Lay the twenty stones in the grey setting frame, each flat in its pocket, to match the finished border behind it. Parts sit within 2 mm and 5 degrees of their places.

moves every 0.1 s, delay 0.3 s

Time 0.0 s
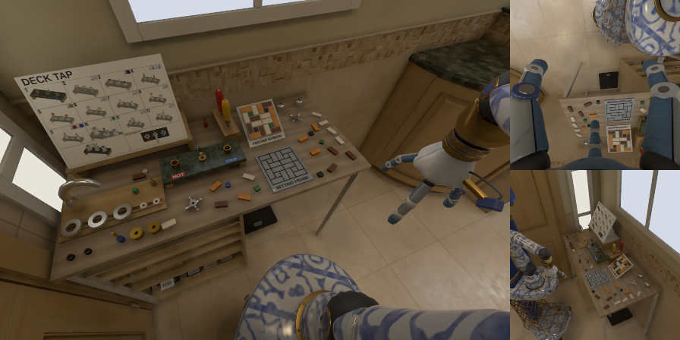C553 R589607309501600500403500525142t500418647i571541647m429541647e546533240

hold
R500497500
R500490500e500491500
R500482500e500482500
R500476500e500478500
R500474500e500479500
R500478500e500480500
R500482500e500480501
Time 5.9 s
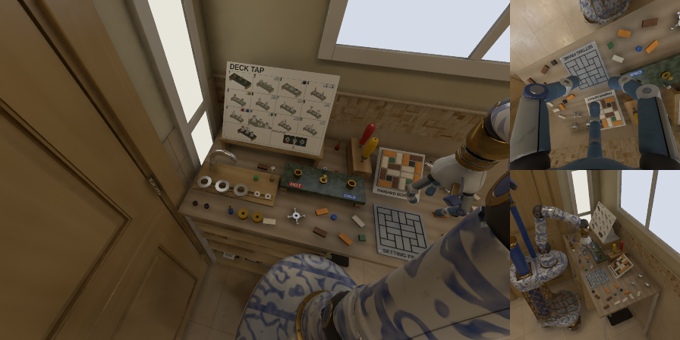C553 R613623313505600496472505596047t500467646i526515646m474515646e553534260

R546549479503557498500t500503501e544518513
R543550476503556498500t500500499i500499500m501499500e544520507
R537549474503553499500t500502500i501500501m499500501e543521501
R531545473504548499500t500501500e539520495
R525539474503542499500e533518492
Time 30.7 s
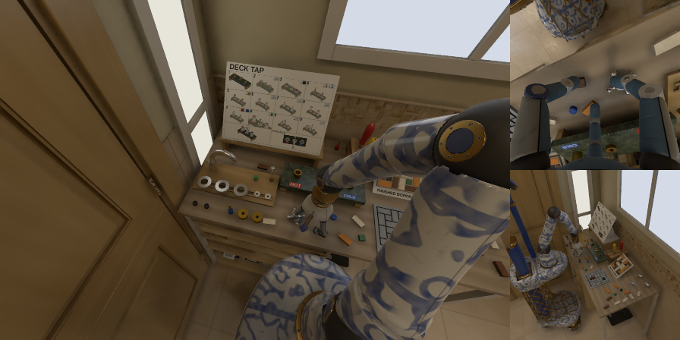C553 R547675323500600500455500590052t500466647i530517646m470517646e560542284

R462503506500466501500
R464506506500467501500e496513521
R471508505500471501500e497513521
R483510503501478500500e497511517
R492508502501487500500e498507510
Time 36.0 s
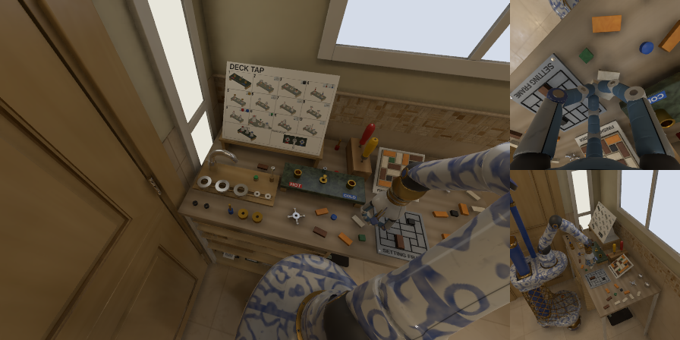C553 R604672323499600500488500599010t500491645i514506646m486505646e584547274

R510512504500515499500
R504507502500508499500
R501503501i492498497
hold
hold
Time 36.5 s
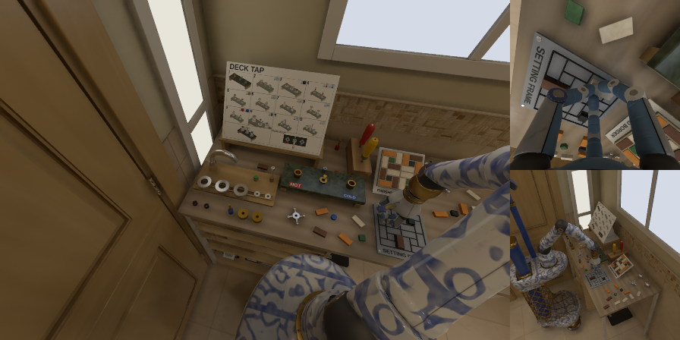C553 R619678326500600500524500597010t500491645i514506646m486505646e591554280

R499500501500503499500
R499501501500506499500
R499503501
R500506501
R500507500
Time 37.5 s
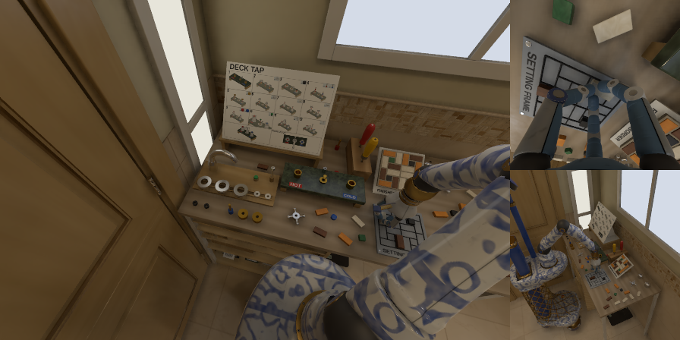C553 R619682327502600500530500595009t500492644i514505646m486505646e592556283

hold
Rt500497501i495501498m506500498
R500502500t500485503i505506500m496506500
Rt500476503i516513501m485513501
Rt500471503i519515501m481515501
Ri517511500m483511500
Rt500490500i509505500m491505500
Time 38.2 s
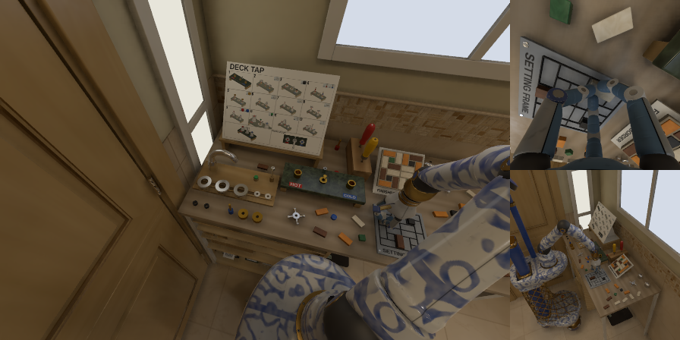C553 R619683327502600500531500595011t500491644i514505646m486505646e592557284

hold
hold
R500499500
R500498500
R500495500
R500492500
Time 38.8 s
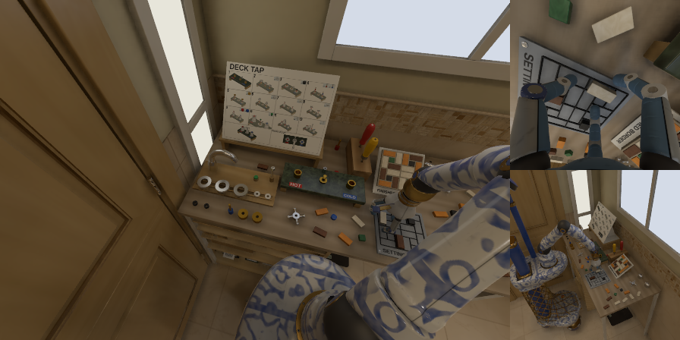C553 R619683327502600500531500595062t500461647i534519647m467519647e592557284

R500485500
R500475500498499501500
R497463501497499501500
R493453504496500501500
R481453511495500501500
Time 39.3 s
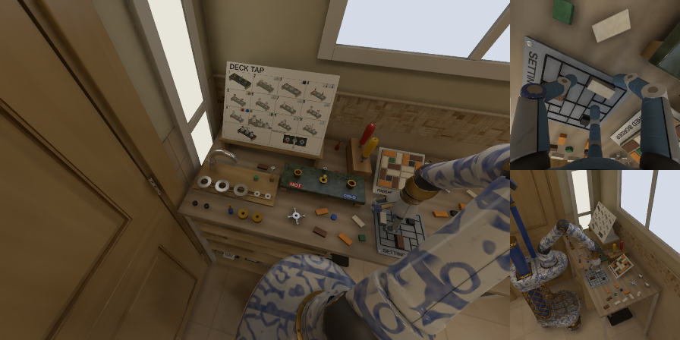C553 R619679327502600500530500595062t500461647i534519647m466519647e591555282

R464462520494500502500e480490502
R450475527494499502500
R442488530494499502500
R439497532494500502500
R440500532494500502500
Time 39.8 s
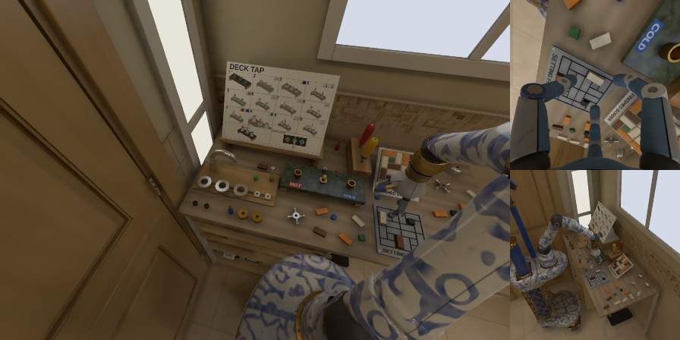C553 R610658332500600492530507595062t500461647i534519647m466519647e581547279

R440500531494499502500
R440500531495499502500
R440501532496500502500
R440500531496500501500
R440500530e482519529
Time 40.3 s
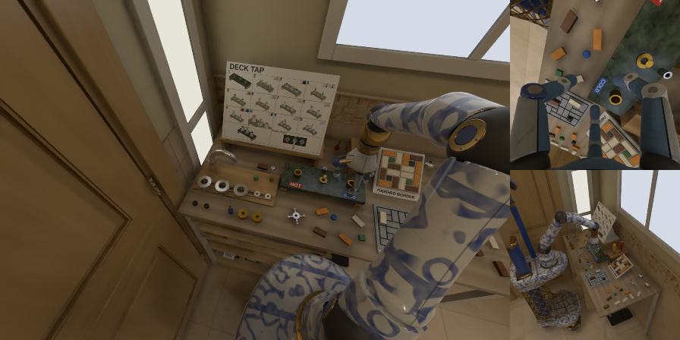C553 R579655348497598481528519594062t500461647i534519647m466519647e572550292

R440500531500499501500
R441500531
R441500531
R440502531
R441506531
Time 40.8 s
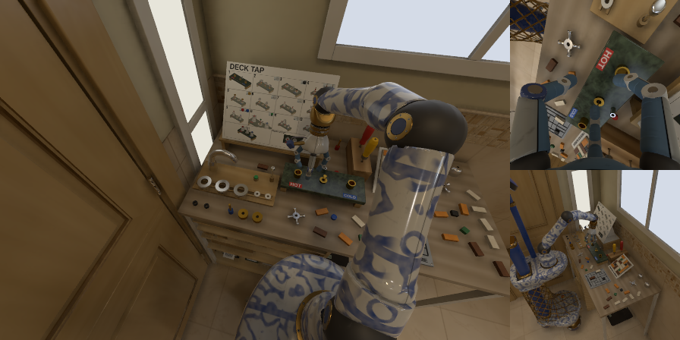C553 R547655365496597476527524593062t500461647i534519647m466519647e562560308

R449518527
R460534521501499501500
R476542513
R489541506
R497534502
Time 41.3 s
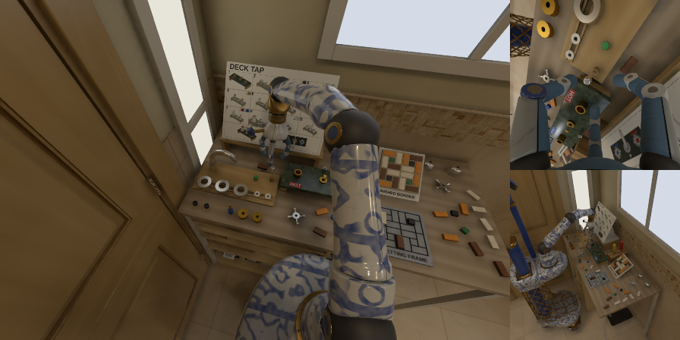C553 R516658381496597476527525593062t500461647i534519647m466519647e544576322

R500524501
R501513500
R501505500
hold
hold
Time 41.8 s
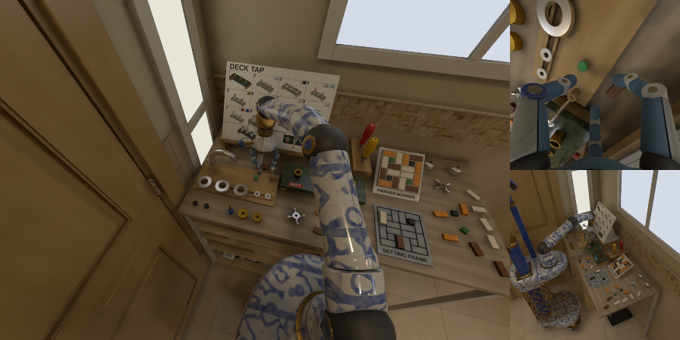C553 R509678385495597476526524593062t500461647i534519647m466519647e538589328

hold
R501503505501500500500
R502507509502500500500
R501506507
hold
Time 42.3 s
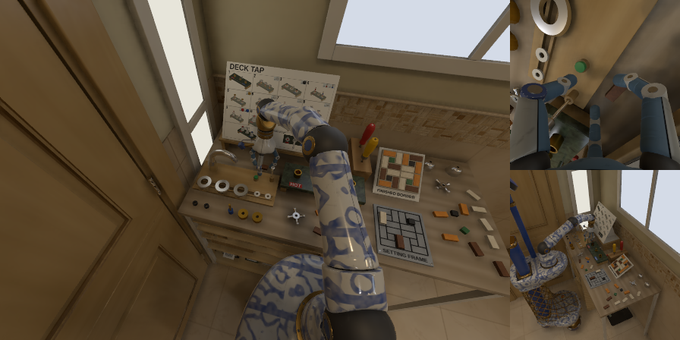C553 R509678385495597477526524594062t500461647i534519647m466519647e539590328

hold
hold
R501508503503503500500
R501515506505505500500
R500513505504504500500
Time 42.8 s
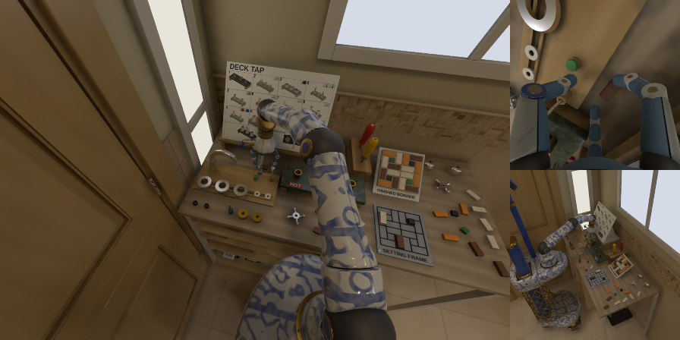C553 R510680387495597478526522594062t500461647i534519647m466519647e538592329

R499508502
R499504500
hold
R500500500
hold
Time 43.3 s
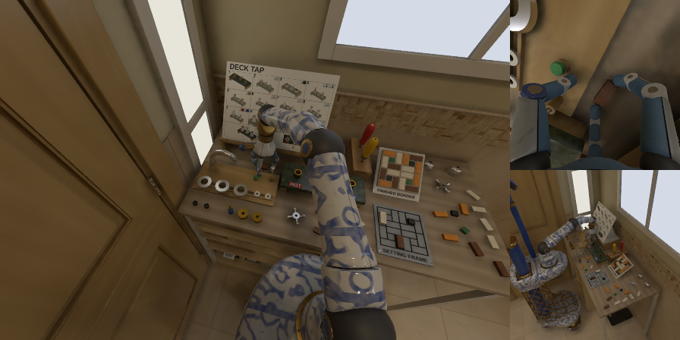C553 R510686389494598483531518593062t500461647i534519647m466519647e538593329

Rt500504500i497499500m503499500
Rt500509500i492496500m507496500
R500499500t500512500i489494500m511494500
Rt500503499i497498499m503498499
Rt500503498i495497498m506497498
Rt500504497i491496496m509496496
R500500500
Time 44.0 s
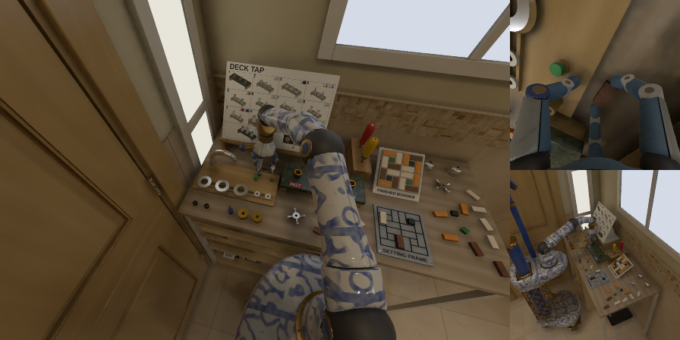C553 R510685390494598483531518593049t500470647i529516647m471516647e538593329

hold
Rt500501500
hold
hold
hold
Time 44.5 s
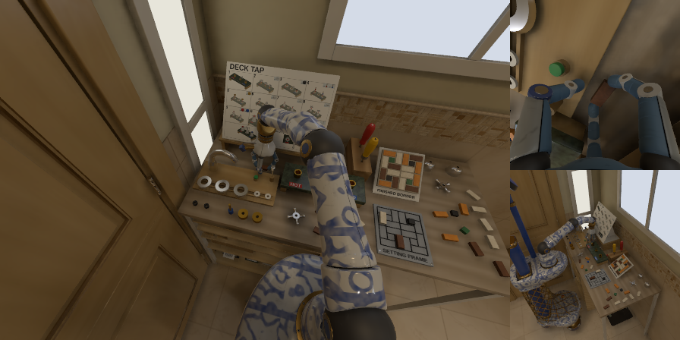C553 R510686390494598483531518593044t500474644i529513646m471513646e538593329

R500499500
R500497500
R501493499499500500500
R501488495497498500500
R500485493496496500500
R500489495496496500500
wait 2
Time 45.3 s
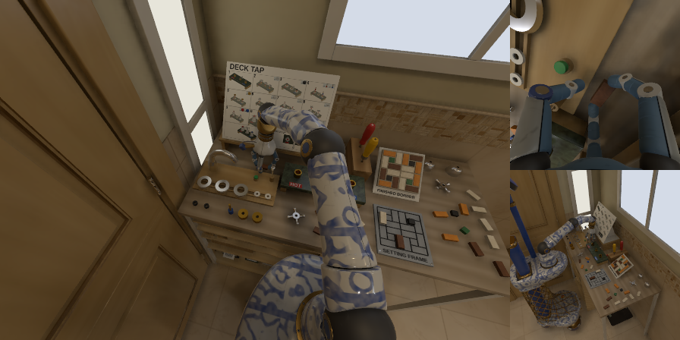C553 R510683389494598481530519593044t500474644i529513646m471513646e538592329

hold
hold
hold
hold
hold
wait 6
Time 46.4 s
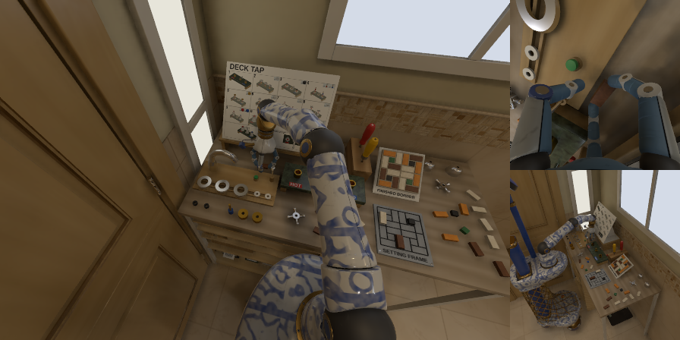C553 R510680387495597478527523594044t500474644i529513646m471513646e538592329

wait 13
R500495496499500500500
R500491493
R500489495499500500500
R500487498e504496500
R499480500
R502470499
R508460498
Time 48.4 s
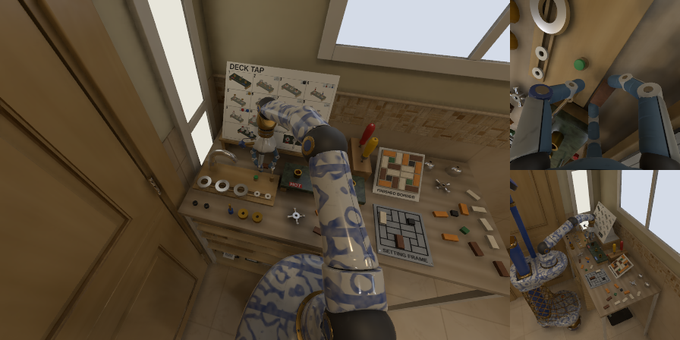C553 R510676386495597477527524593044t500474644i529513646m471513646e539589328

R517458495
R537472490
R555490486
R564499484
R564500483499501500500
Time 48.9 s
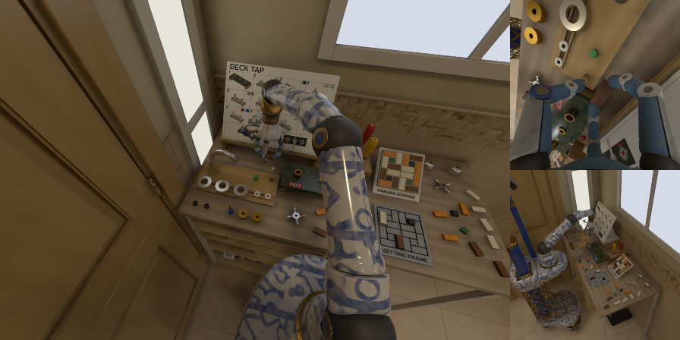C553 R518659383495597477527524593044t500474644i529513646m471513646e545577323

R565500483
R565500483
R565500483e532491484
R565500482e531493483
R565500480e529494483
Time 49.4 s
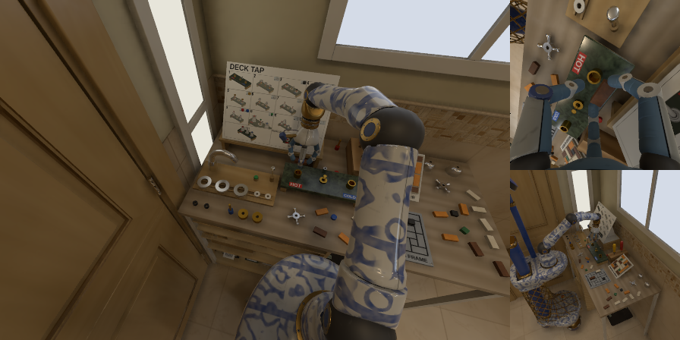C553 R552659374495597476527524593044t500474644i529513646m471513646e563567314

R563500478500501499500
R561500475
R560500471
R559500467
R557500464
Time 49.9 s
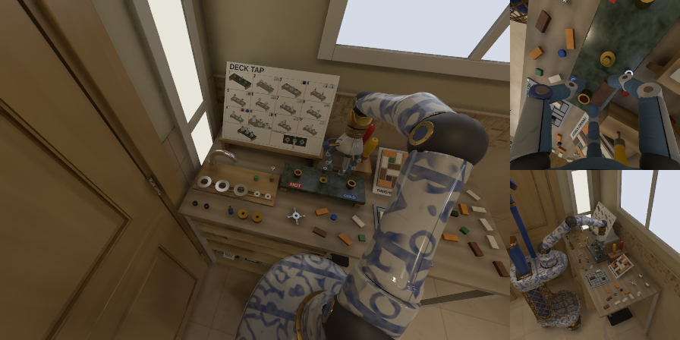C553 R583659364495597477528524593044t500474644i529513646m471513646e575564307

R555500461501501500500
R552499459
R549499456e518494472
R548500455501500499500
R547500453
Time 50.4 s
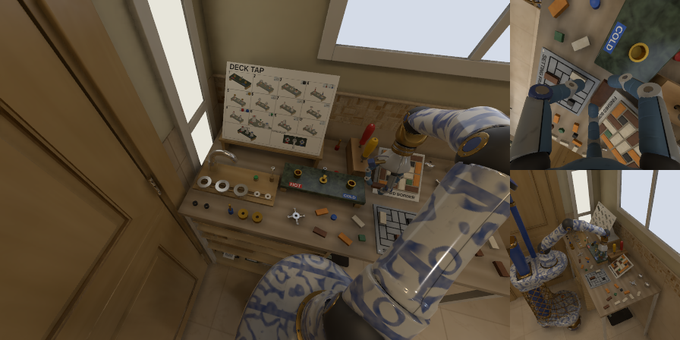C553 R613659345494597478529523593044t500474644i529513646m471513646e587561295

R547500452501501500500
R547500452501501500500
R546501453501501500500
R546505452501500500500
R543512455501500500500
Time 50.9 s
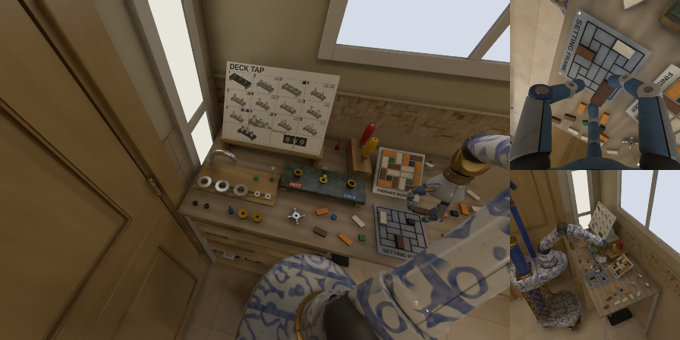C553 R639659320494598480530521593044t500474644i529513646m471513646e596558280

R534527464
R524540475501501499500e523522490
R513543488
R505538495501500499500
R500528500501500499500
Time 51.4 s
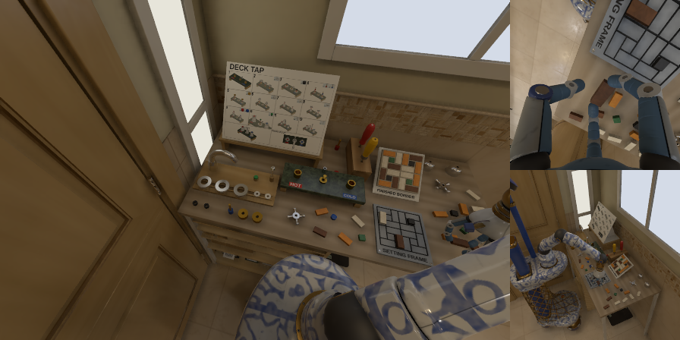C553 R660668297493598481530520593044t500474644i529513646m471513646e606563270

R499519501
R499513500
R499510500
R500507500
R500504500
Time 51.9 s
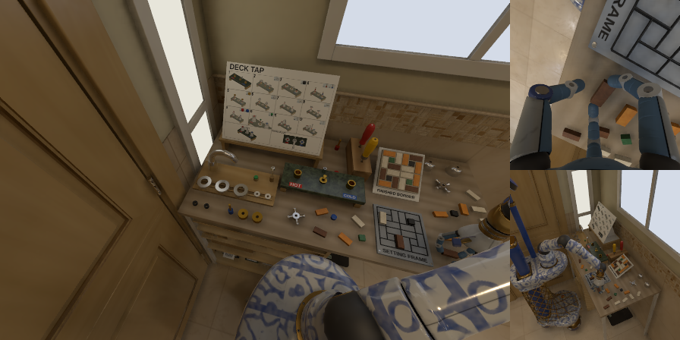C553 R662684295494598483531518593044t500474644i529513646m471513646e613572270

R500502500
hold
hold
hold
hold
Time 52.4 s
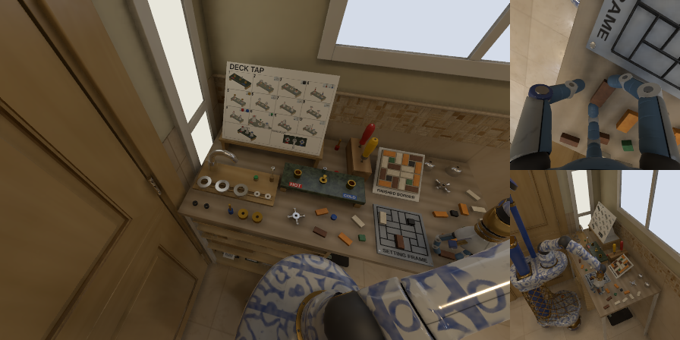C553 R662686295494598483531518593043t500474644i529513646m471513645e614574270

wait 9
Rt500496501i495501499m505501499
Rt500490502i502505501m498505501
Rt500486502i506507501m494508501
Rt500488501i507507501m493508501
Ri506506501m493507501
Ri505505500m493505500
Ri505504500m494505501
